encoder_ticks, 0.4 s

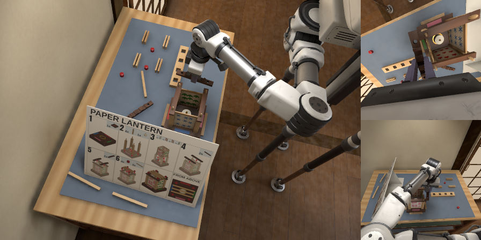R joints -92 102 82 130 -105 -88 -31, 567 154 1010, 0 -1 -100, 12 99 -1, 17. Torso joints 674. Base. Camera 575 753 1852, 1 -44 -90, -97 -21 10
1002,3213,2982,3523,857,1048,1691,17,674,0,0,2048

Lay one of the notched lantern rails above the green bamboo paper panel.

965,3218,2989,3496,856,1048,1676,0,674,0,0,2048
